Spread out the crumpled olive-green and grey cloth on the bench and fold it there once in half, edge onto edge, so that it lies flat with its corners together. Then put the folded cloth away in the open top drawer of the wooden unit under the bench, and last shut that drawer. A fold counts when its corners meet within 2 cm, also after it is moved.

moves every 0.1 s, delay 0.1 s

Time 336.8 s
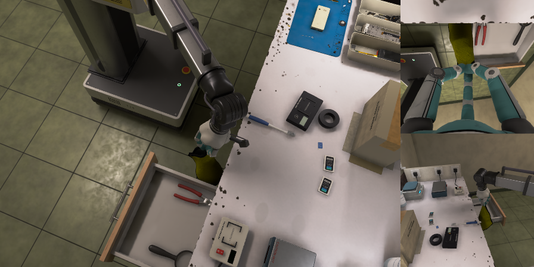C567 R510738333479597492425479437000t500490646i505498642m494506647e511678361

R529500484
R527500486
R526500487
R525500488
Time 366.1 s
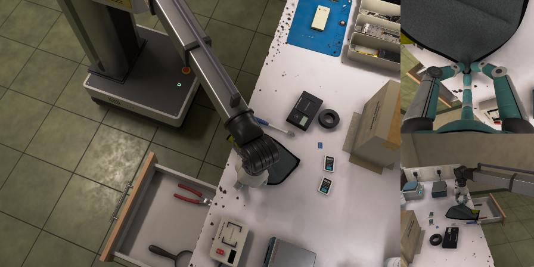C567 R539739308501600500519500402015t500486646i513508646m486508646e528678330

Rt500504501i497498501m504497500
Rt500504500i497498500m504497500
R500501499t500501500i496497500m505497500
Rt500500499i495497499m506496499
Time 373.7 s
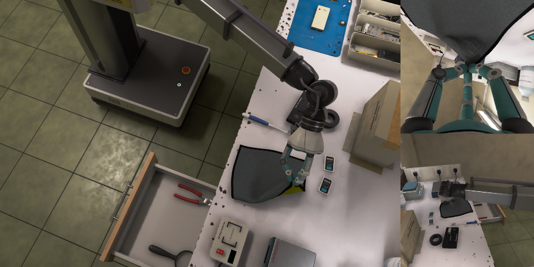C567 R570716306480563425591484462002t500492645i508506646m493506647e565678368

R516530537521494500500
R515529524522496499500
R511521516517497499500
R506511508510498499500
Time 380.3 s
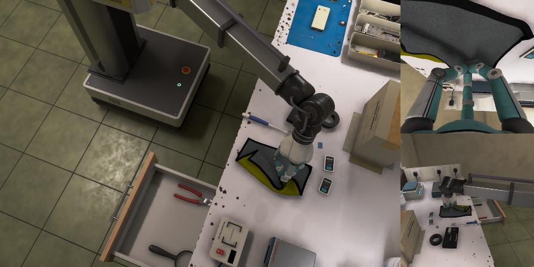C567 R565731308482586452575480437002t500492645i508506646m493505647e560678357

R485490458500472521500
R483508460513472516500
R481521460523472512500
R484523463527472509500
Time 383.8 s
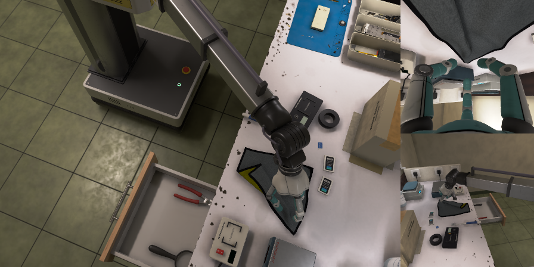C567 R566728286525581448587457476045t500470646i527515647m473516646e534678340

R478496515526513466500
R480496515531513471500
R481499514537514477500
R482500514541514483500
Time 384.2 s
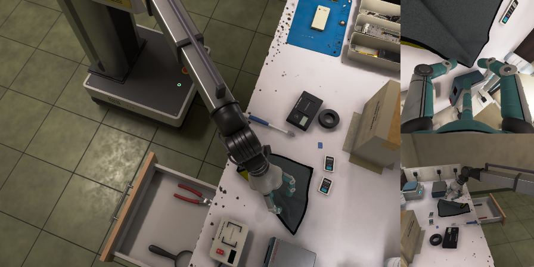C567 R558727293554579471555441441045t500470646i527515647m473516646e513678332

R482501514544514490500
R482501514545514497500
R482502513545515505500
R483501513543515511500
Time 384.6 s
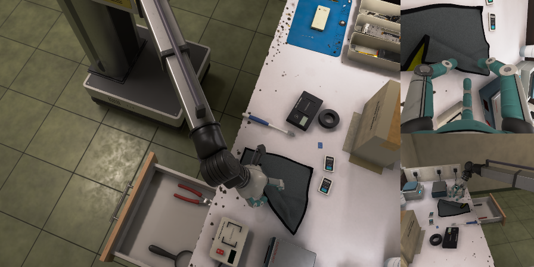C567 R551727299561579503535476410045t500470646i527515647m473516646e506678321

R486500511534512513500
R490499508524508511500
R495499505512504507500
hold
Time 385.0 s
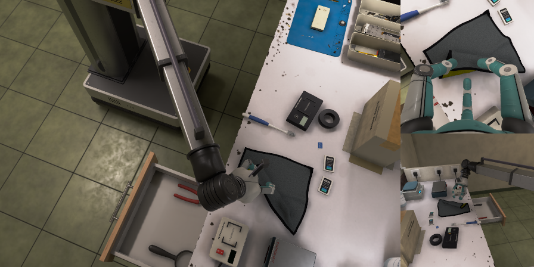C567 R545727304551579533517529406045t500470646i527515647m473515646e506678307

hold
R501499500500500500500
hold
hold
R500498500
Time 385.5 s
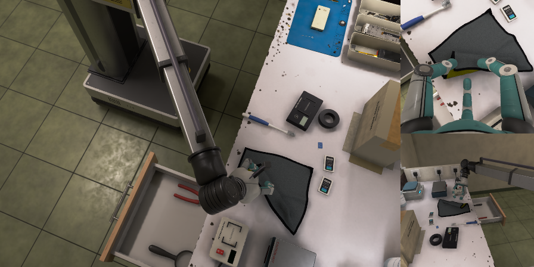C567 R545727304550579534516530406045t500470646i527515647m473515646e506678307

R500491500e500491500
R500484500e500484499
R500482500e500482499
R500487500e500487499
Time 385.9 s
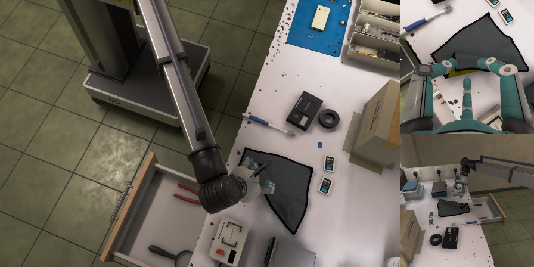C567 R545723304550579534516530406045t500470646i527515647m473515646e506675307

hold
hold
hold
R503509501496499506500t500503500i497498500m502499500
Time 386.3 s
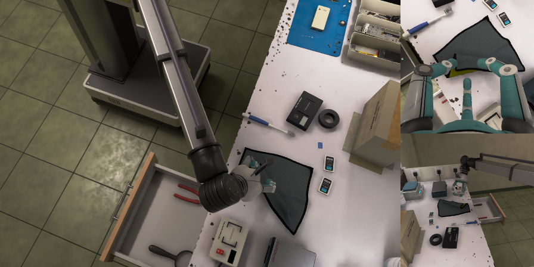C567 R545720304550579534516530406045t500470646i527515647m473515646e506672307

R506517504491498512500t500505500i495497500m504498500
R510524507486496519500m504498500
R511523508484496522500t500501500i499500500m501499500
R510518506486496520500t500506498i492496497m507496497
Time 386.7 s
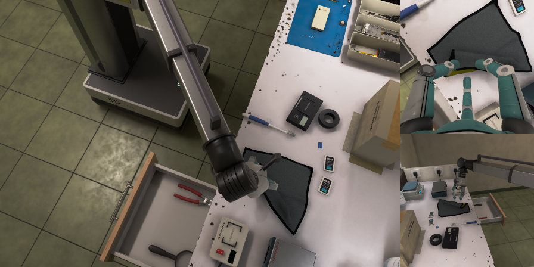C567 R547729306529593522515518403037t500474646i522513647m477514646e520672316

R507510504490497514500t500501500i499500500m501499500
R503505502494499507500t500502500i497498499m502499500
R501502501498500503500t500506498i492495496m507496497
Rt500499501i502501501m500500501
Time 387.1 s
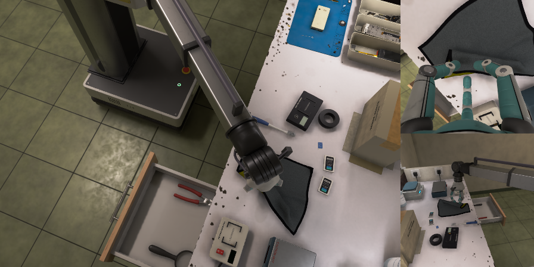C567 R549732307517598512516510402030t500477646i519511646m479512646e528672322

hold
hold
R500500501499500501500t500496501i505503501m496502501
R500501501498500502500t500495500i505503500m495503500
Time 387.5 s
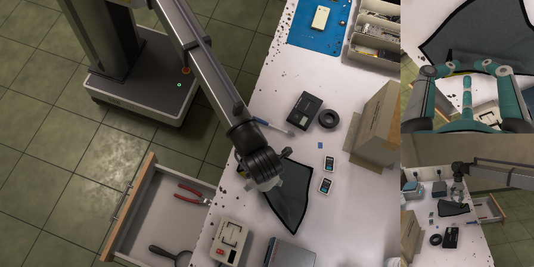C567 R549732307516598513516510402032t500476647i521512647m480512647e528672322

R500501502498500503500
R499501501498500502500
hold
R500500500499500501500
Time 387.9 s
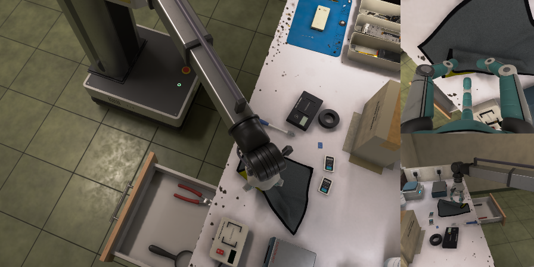C567 R548732307513599510515508401042t500471647i525515647m475514647e530672324

hold
hold
hold
R500502501
R500506501e499506500
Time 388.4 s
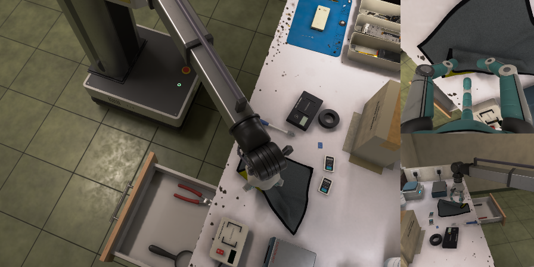C567 R548733307512599509515508401042t500471647i525515647m475515647e530672324

R500509500e500509500
R500508500e500508499
R500503500
hold
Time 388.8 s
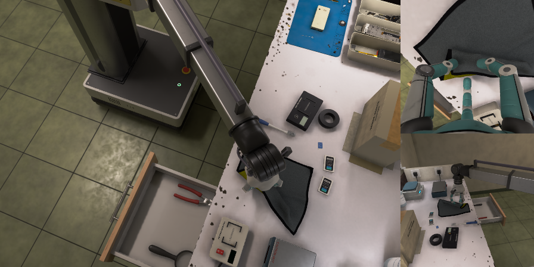C567 R548735307512599509515508401042t500471647i525515647m475515647e530674324

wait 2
Rt500503500i498499500m502499500
Rt500506500i496497500m504498500
hold
Rt500506500i496497500m504497500
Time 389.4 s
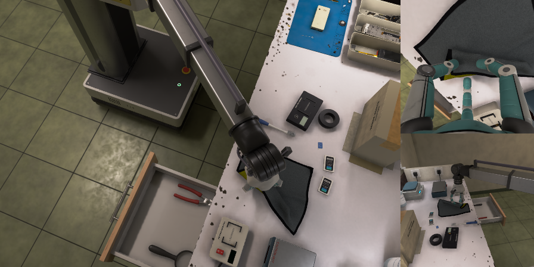C567 R548735307512599509515508401038t500474647i524514647m476514647e530674324

Rt500505500i495498500m504497500
Rt500505500i495498500m504497500
Rt500505500i495498500m504498500
Rt500505500i495497500m504498500
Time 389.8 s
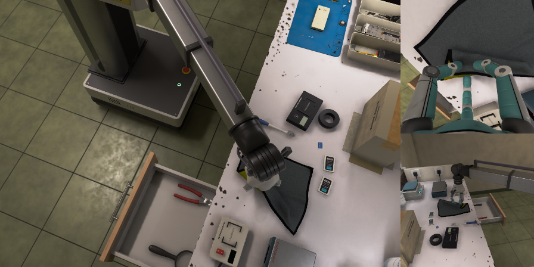C567 R548735307512599509515508401026t500481647i518511647m481511647e530674324

Rt500505500i495497500m504498500
Rt500505500i495497500m504498500
Rt500506500i495497500m505498500
Rt500506500i495497500m505497500
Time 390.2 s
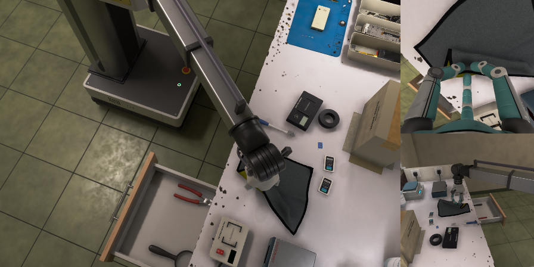C567 R548735307512599509515508401014t500487647i513508647m485508647e530674324

Rt500506500i495497500m505497500
Rt500506500i495497500m505497500
Rt500506500i495497500m505497500
Rt500506499i494496499m505497499
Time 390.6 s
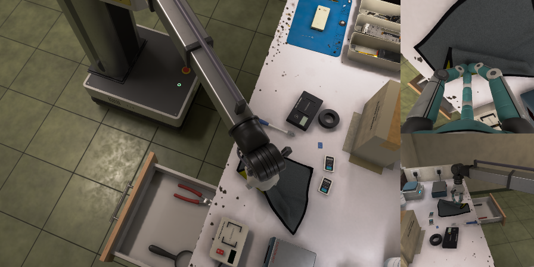C567 R548735307512599509515508401002t500494647i508505648m491505647e530674324

Ri493495498m506496499
Rm507496499
hold
Rt500510495i488492493m511493494
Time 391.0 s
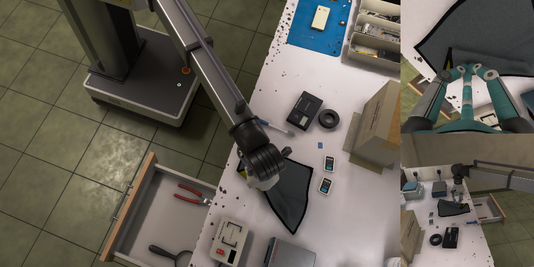C567 R548735307512599509515508401000t500494649i506505649m493505649e530674324

Rt500521488i475485482m523486482
Rt500530479i465479468m533480469
Rt500532477i464478465m535479466
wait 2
R500499500503500497500
R500497500505500493500
R500495500507500490500
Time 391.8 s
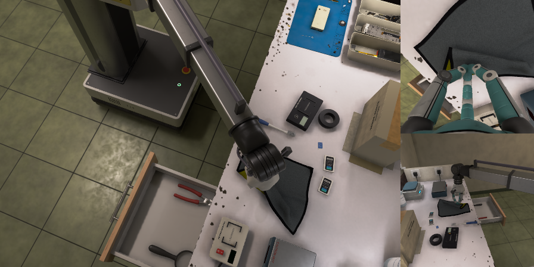C567 R549735308513599511515509402000t500496648i505504649m495504648e530674324

R502493502508500490500
R508496508505500495500
R513500512499500501500
R512505511494500507500
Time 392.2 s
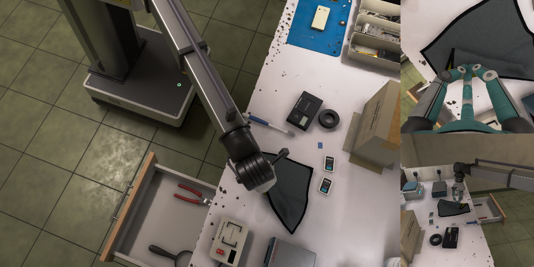C567 R550733309524595520517516403000t500496648i505504649m495504648e525675320

R506506505492500510500
R501506501492500510500
R500503500494500508500
R497502497
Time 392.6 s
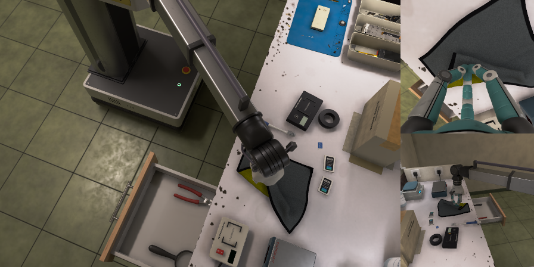C567 R553735312513599510515508402000t500496648i505504649m495504648e533674328

R494501494
R491500491
R490499490
R491500491
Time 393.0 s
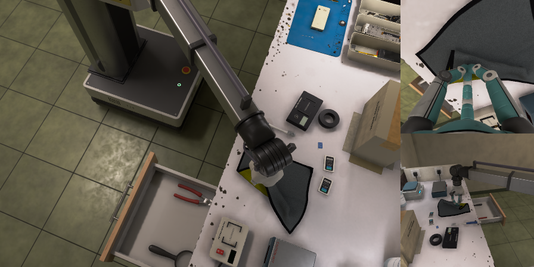C567 R550736309510599508515506401000t500496648i505504649m495504648e532674326

R493500493
hold
hold
hold
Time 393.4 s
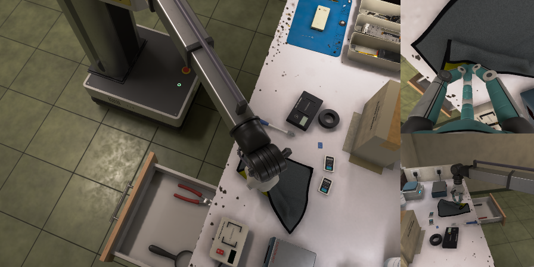C567 R548736306510599508515506401000t500496648i505504649m495504648e531675324

hold
Rt500500499i499498498m502498499
hold
R499499499501500498500t500501498m502498498
R498497498504500494500t500533477i462478465m536479466
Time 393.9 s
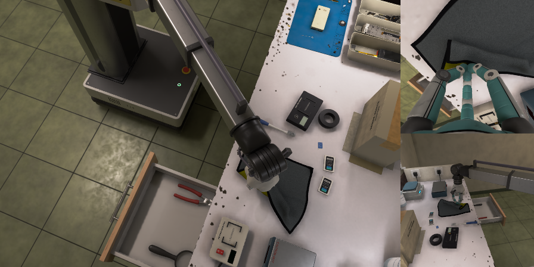C567 R548736306510599508515506401000t500493649i507505649m493504649e531675324

R497495497508500490500
R496491497511500487500i464478466
R496490497511500487500m534479467
R496490497508500489500
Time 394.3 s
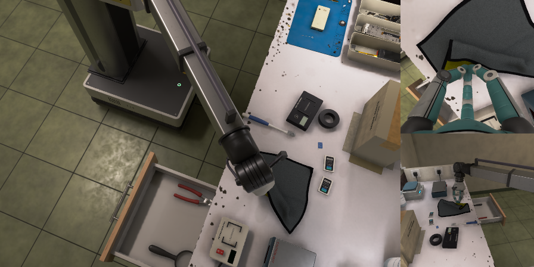C567 R547733306524595519517516403000t500496647i505505648m494504648e524675318

R498493499505500492500t500525482i469480471m530482472
R500496501503500496500t500505492i488492487m512493487
R502498504502500498500t500484499i512506497m489507497
R503498505t500477500i521512500m480512500
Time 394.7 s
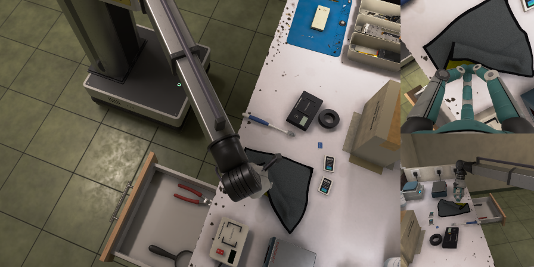C567 R547730306532591526518521404000t500494646i505504646m494504646e518674313

R502498506502500498500t500480501i520512502
R502498506502500498500t500487500
R502498505502500498500t500495500i505502500
R503497506501500498500m499500500
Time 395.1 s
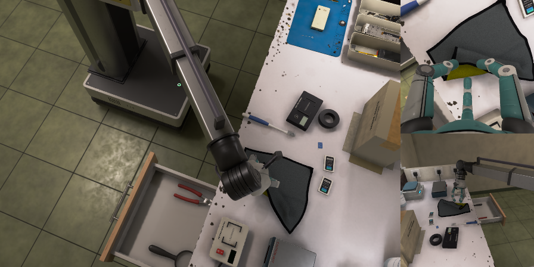C567 R548730308535589528519523404043t500471646i525516647m475515647e517675315

R502497505501500498500
R502497506501500498500
R502497505501500498500t500501500
R502498504501500499500i499499500m501499500
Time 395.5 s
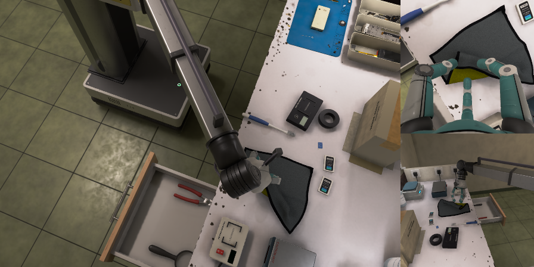C567 R549729310537588530520524405043t500470646i525515647m475515647e517675316

hold
hold
R500499500
hold
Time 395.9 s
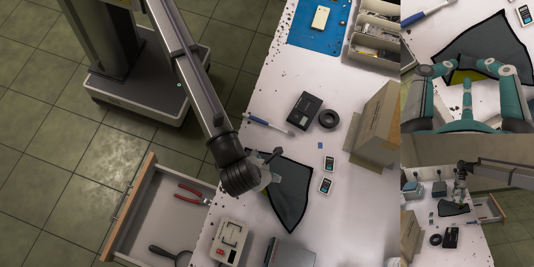C567 R549728311538587530520524405041t500471646i524514647m476514647e517675316

hold
R500501500
R500504500e499505500
R500509500e499510500
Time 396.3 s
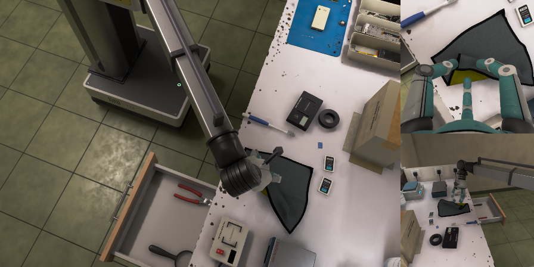C567 R549728311538588530520524405041t500471646i524514647m476514647e517674316

R500512500e499512500
R500508500e499509500
Re499503500
hold
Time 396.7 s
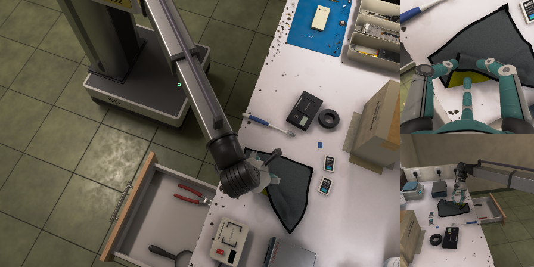C567 R549732311538587530520524405041t500471646i524514647m476514647e517678316

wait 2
R502503501498500502500
R504506501497500504500
R505507501496500505500
R505506501496500505500
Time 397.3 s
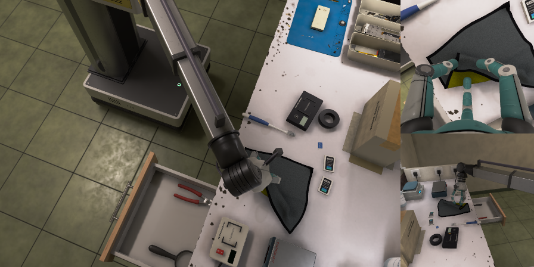C567 R550733311536589528519523404041t500471646i524514647m476514647e519678317

R506503503497500504500
R507501505
R508500506
R509500508
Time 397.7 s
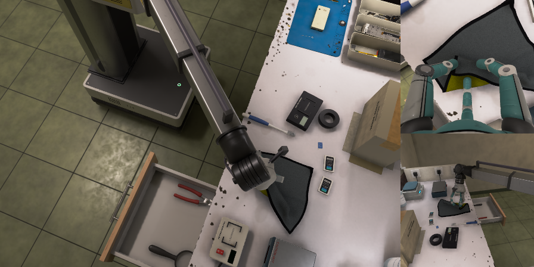C567 R552735312531592525518520404041t500471646i524514647m476514647e523678320

R509500507
R507500505
hold
R501500501
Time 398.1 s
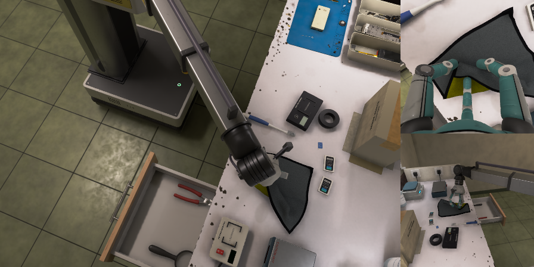C567 R556735315531592524518520404041t500471646i524514647m476514647e526678323

hold
hold
R500501500499500501500t500503500i497498500m503498500
R499502500t500504500i496497500m505497500
R499502500499500502500t500504500i496497500
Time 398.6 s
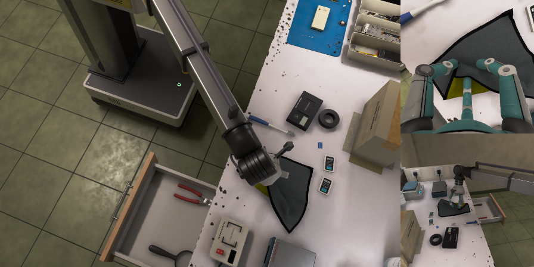C567 R556735315530592524518519403038t500473646i523514647m477514647e527678323

R499502500499500502500t500504500i496497500m505497500
R501501500498500502500t500504500i495498500m505497500
R500501500t500504500i495498500m505497500
R500501500499500501500t500504501i495498500m505497500
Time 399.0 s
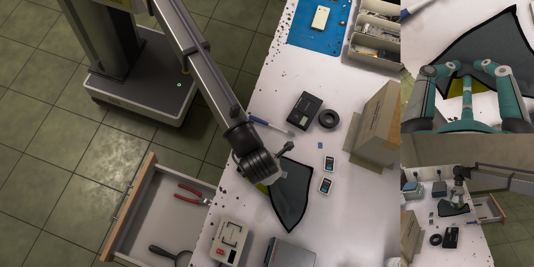C567 R555736315528593522517518403028t500477646i519511647m482511647e527678324

R500501499499500502500t500504501i495497500m505497500
R500501500t500505500i495497500m505497500
R500501500499500501500t500506499i495497499m506497499
R499501500499500501500t500506499i495497499m506496499
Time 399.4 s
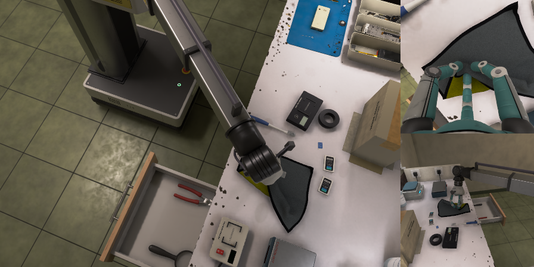C567 R555736315526594521517517403016t500483647i514508647m487508647e528678325

R500501500499500502500t500505500i495497500m505497500
R500501500499500502500t500505500m505497500
Rt500505500i495497499m506496499
R501500500499500501500t500507499i493496498m507496498
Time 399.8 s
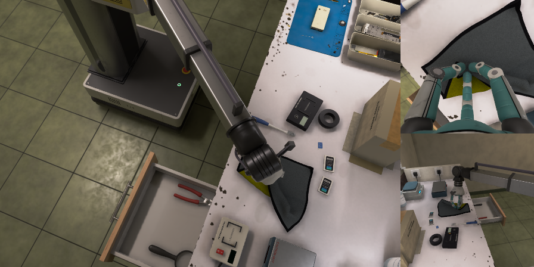C567 R555737315524595520517516403007t500488648i511506648m491505648e529678325

Rt500503499i492496498m503498498
Rt500505498i495497498m506496497
Rt500515492i482490488m519488488
Rt500525485i471483477m531482476
Rt500531479i464480467m537478466
hold
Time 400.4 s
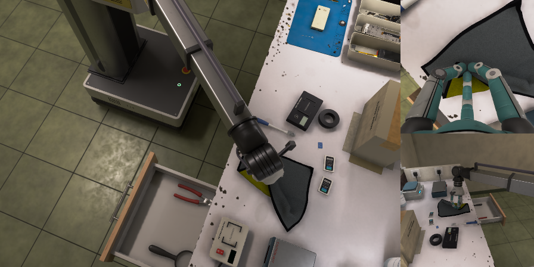C567 R555737315523595519517515403004t500490648i509504648m492505648e530678326

R499499500501499498500
R498496499504499494500
R496492497506498489500
R494488494505497485500
R491487493500496484500
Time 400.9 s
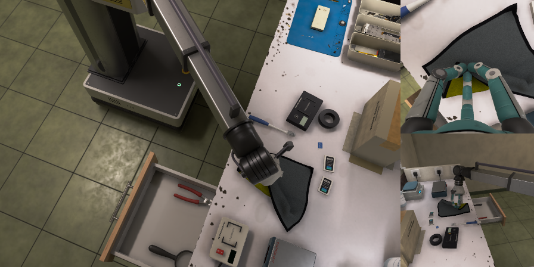C567 R555735314532591525520519404003t500490647i509504648m492505648e523678321

R488490491491496484500
R487492490484497485500
R486493490480498487500
R489494491481499490500
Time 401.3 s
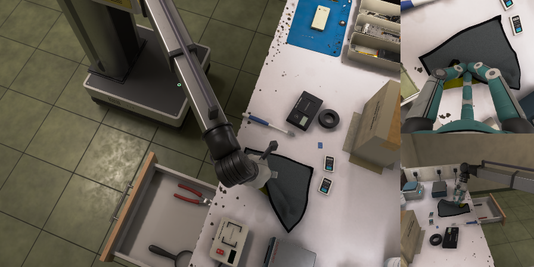C567 R551731311549586518527504404003t500490647i509504648m492505648e512678323

R492495493485499493500t500529480
R495497495490499496500
hold
R500499500
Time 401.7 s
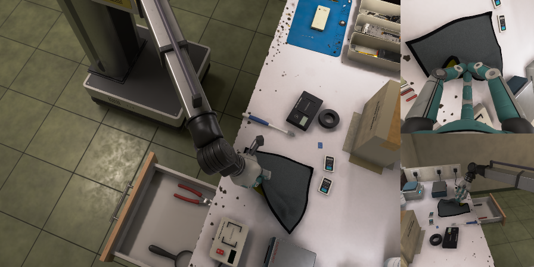C567 R548729307558582501528481406003t500491647i509504648m492505648e504678330

hold
hold
R498500498494501501500
R495501495488501502500
R493501494482501505500
